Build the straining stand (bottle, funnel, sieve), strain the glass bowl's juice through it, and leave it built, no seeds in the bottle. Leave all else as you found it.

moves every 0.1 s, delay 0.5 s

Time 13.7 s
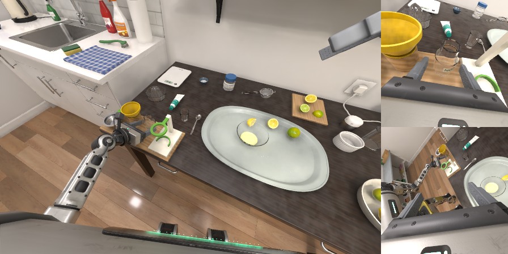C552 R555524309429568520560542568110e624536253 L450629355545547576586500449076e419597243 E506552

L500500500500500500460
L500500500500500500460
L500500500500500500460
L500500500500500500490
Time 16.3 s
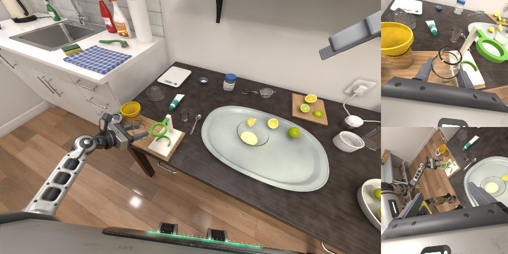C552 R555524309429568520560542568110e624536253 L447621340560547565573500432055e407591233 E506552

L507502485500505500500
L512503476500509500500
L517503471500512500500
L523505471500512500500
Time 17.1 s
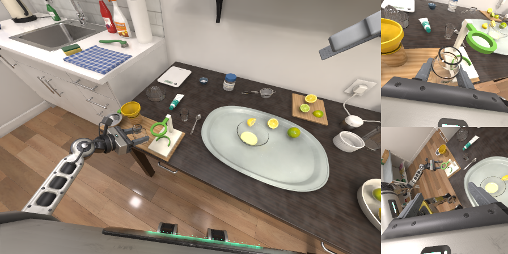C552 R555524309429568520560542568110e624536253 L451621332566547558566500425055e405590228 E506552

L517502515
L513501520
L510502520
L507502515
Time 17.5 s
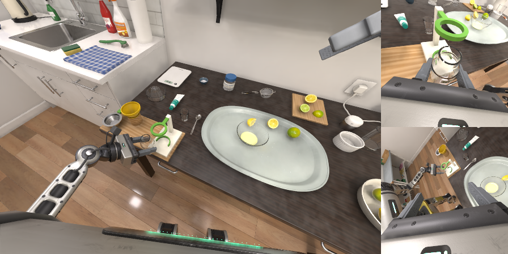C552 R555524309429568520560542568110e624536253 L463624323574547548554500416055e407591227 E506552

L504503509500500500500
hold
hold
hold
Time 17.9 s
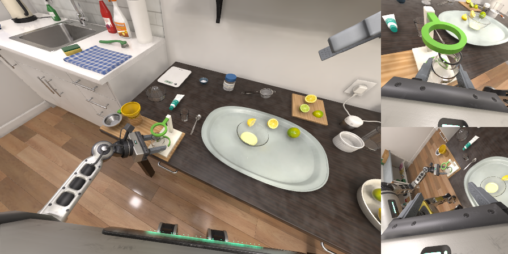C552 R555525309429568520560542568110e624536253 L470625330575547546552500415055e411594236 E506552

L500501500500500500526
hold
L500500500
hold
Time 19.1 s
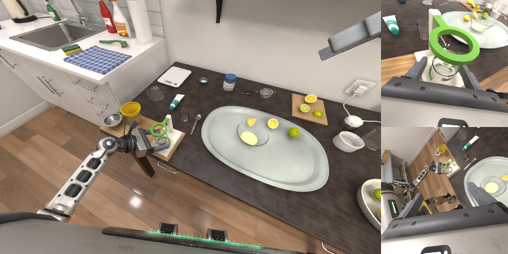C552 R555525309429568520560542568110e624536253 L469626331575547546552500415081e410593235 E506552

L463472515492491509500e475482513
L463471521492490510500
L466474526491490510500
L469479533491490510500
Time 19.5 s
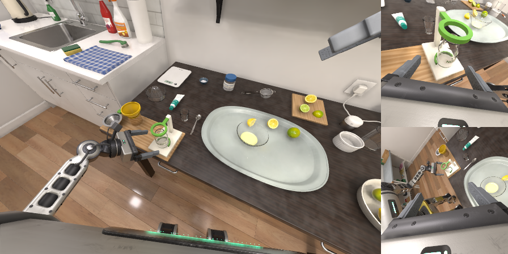C552 R555524309429568520560542568110e624536253 L455622326573550547554499416110e402588230 E506552

L472486539491490510500
L477493544491490509500
L482497543493492508500
L486499537494493507500e511497540
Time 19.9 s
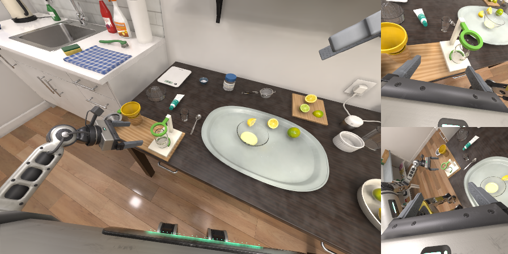C552 R555524309429568520560542568110e624536253 L440610333559564549565498424110e391580238 E506552

L490500527496495505500
L495500518498497503500
L497500510499498502500
L499500504
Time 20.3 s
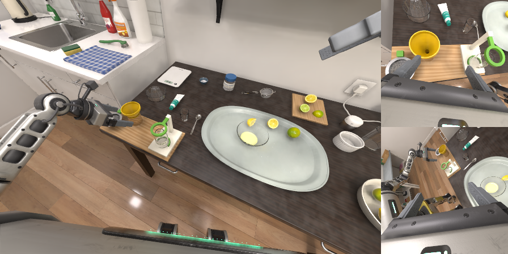C552 R555524309429568520560542568110e624536253 L429605350542578546575498434110e390575258 E506552

hold
hold
hold
hold
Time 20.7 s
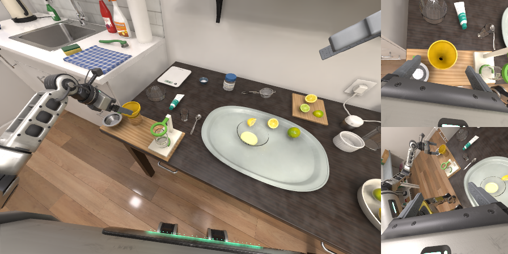C552 R555524309429568520560542568110e623536253 L425604361534583544579500439110e393574267 E506552

L503507504
L506515508
L508522511
L509524513
L509524512
L509521511
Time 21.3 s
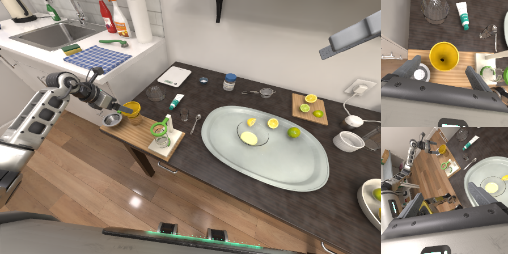C552 R555524309429568520560542568110e623536253 L425605362533583545580500440110e394574268 E506552

L507516509
L505511507
L502506503
hold
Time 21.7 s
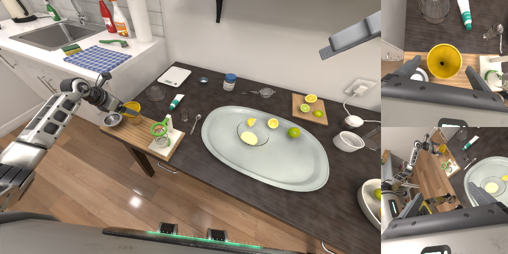C552 R555524309429568520560542568110e624536253 L428614367534583544580500440110e399577272 E506552

hold
L500500500500500500475
hold
hold
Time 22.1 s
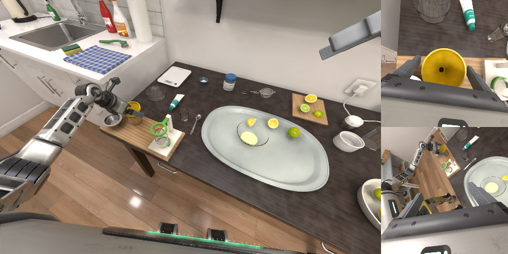C552 R555524309429568520560542568110e623536253 L431620370534583544580500440110e403578274 E506552

hold
hold
hold
L500491500
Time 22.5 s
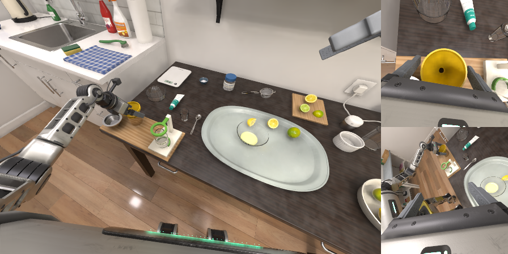C552 R555524309429568520560542568110e623536253 L431621370534583545580500440093e403578274 E506552

L500481500
L499469500
L500461500e495491505
L503455498500501500500
L508456494500503500500
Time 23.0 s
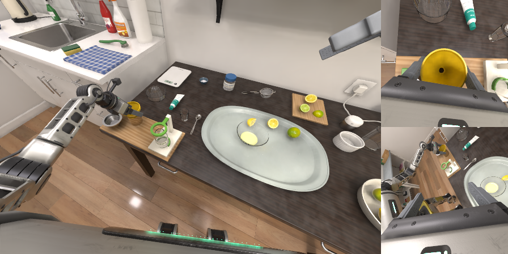C552 R555524309429568520560542568110e624536253 L431620370534583544580500440087e402578274 E506552

L518463484500506500500
L529472474500509500500
L536480468499512500500
L539486466499513500500e501505496
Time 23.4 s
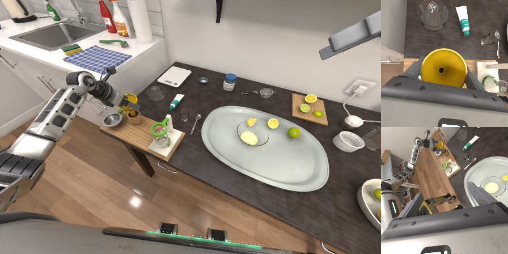C552 R555525309429568520560542568110e624536253 L431604370534583544579500439087e400574276 E506552

L536490469500512499500
L530492474500510499500
L521494481500507500500
L513497488499504500500
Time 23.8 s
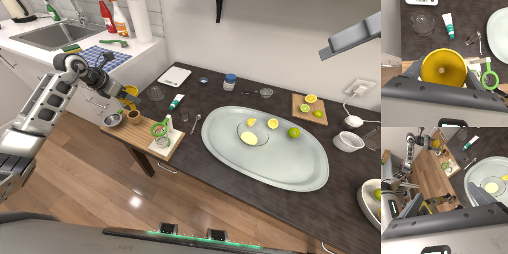C552 R555525309429568520560542568110e624536253 L442591360539583540571501430087e397572276 E506552

L506499495
hold
hold
hold
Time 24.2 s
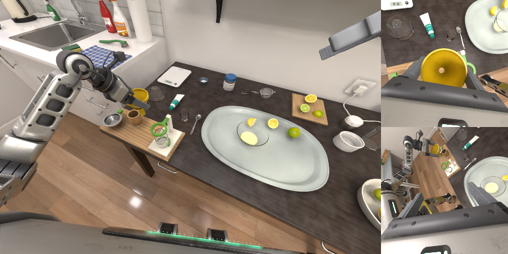C552 R555524309429568520560542568110e623536253 L455587349544583534561501420087e398574274 E506552

L506500494500502500500
L515500487500504500500
L524501478500505500500
L530502473501506499500
L528508474501506499500
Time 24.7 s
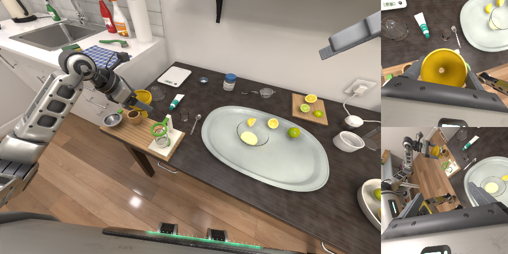C552 R555524309429568520560542568110e623536253 L457587347545583533559500420087e398574275 E506552

L521515480500505500500e508512492
L511523490
L504527497
L501525500
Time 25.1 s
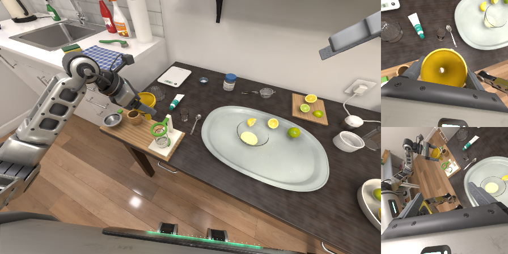C552 R555524309429568520560542568110e623536253 L464587340546583530555500416087e399576273 E506552

L500520500
L500516500
L499513500
L499507500
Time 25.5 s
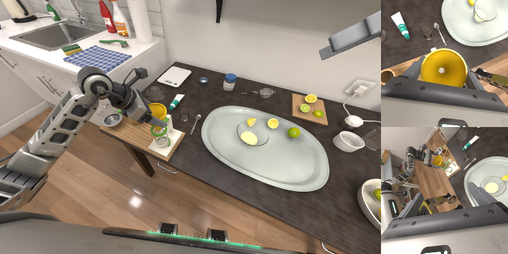C552 R555524309429568520560542568110e623536253 L471595333548583528550500413087e401580269 E506552

L500502500
hold
hold
L500501501500501500523
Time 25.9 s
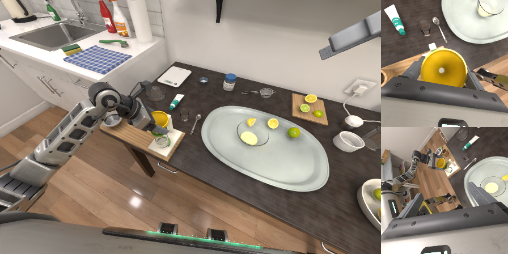C552 R555524309429568520560542568110e623536253 L472603334548583528550500413087e401582266 E506552

hold
L500500501500500500500
hold
L499495499
L497488498
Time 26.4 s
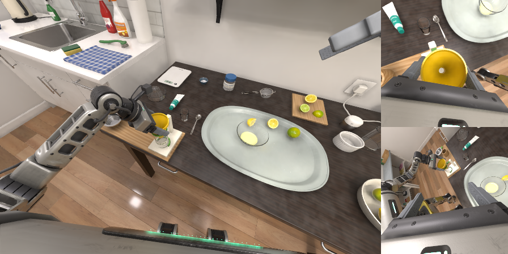C552 R555524309429568520560542568110e624536253 L472604333548583528550500413087e401582266 E506552

L493479498
L489472498500499500500
L480474503500496500500
L468484514500493500500e489490498
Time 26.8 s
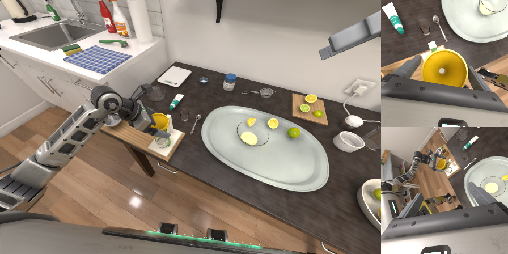C552 R555524309429568520560542568110e623536253 L472604334549583528549500413110e401582266 E506552

L460495522500491500500e489492495
L456503526500489500500e490493494
L455507528500488500500
L455508529500488500500
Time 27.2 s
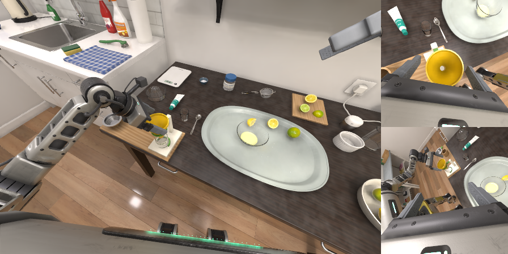C552 R555524309429568520560542568110e623536253 L468594333548583529551500414110e397578267 E506552

L455510529500488500460
L455512528500488500460
L456515527500488500460
L458518526500489500480
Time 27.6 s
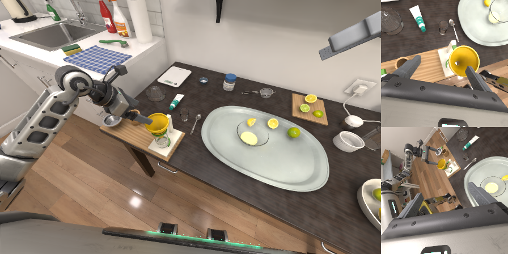C552 R555524309429568520560542568110e624536253 L451593342544583535563500422110e393575265 E506552

L459522525500490501500e505502506
L461525525500490501500e508504508
L465525522501490500500
L470522519501491500500
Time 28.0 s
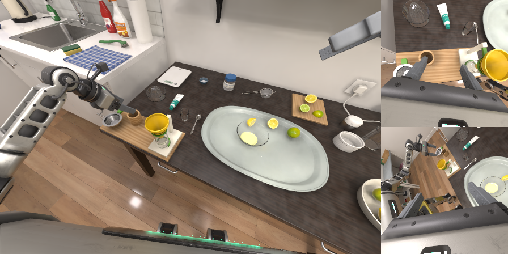C552 R555524309429568520560542568110e624536253 L431597355537583542575499434057e391573266 E506552

L477517514500494501500
L485510510500496501500
L492506505
hold
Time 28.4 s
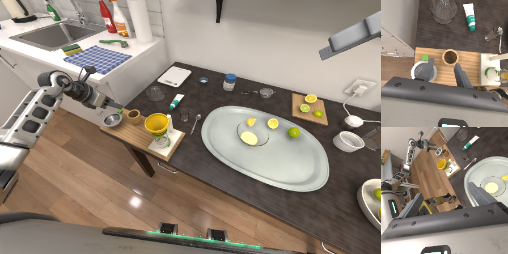C552 R555524309429568520560542568110e624536253 L414607366531583547584499446050e394573269 E506552

L499501500500499500500
L500500500
hold
hold
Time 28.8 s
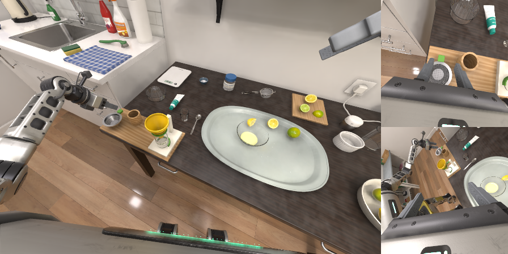C552 R555524309429568520560542568110e624536253 L405613371526583549589500453050e395573272 E506552

L501507503
L503515506
L504523509500499500500
L505526511
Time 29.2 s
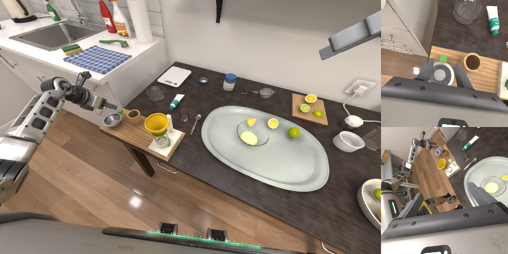C552 R555524309429568520560542568110e624536253 L405614371526583550589500454050e395573272 E506552

L505527511500498500500
L505525511
L505522510
L505518510
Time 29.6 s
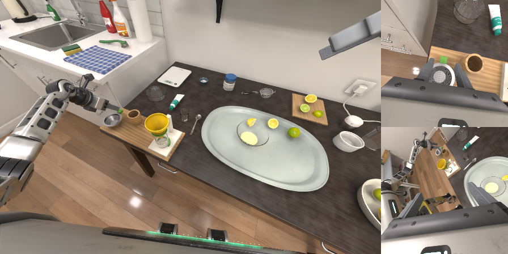C552 R555524309429568520560542568110e624536253 L406619374526583550589500455050e398574274 E506552

L504514508
L503510506
L501505503
hold
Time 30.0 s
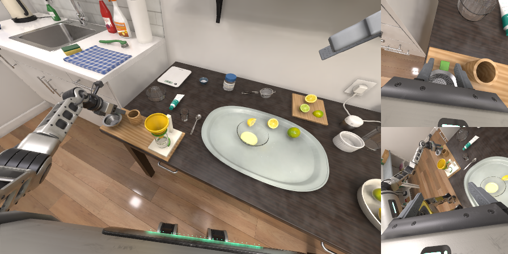C552 R555524309429568520560542568110e624536253 L408630378525583550590499456050e404575280 E506552

hold
L500500500500500500460
L500500500500500500460
L500500500500500500460
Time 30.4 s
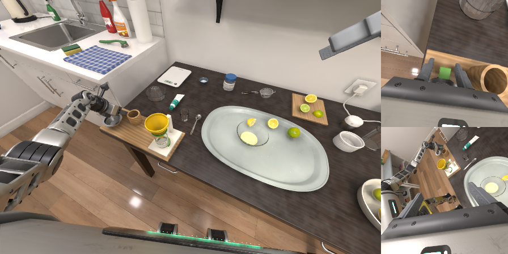C552 R555524309429568520560542568110e623536253 L409635381525583550590500456050e408575284 E506552

hold
hold
hold
L500491501
L500480501
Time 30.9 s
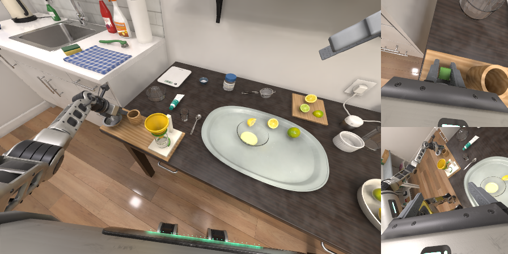C552 R555524309429568520560542568110e623536253 L409635381525583550590500456021e408575284 E506552

L500468500e491498493
L501461498e489497493
L507458496500500500500e488496492
L516459493e489497491
L528463488e492501490
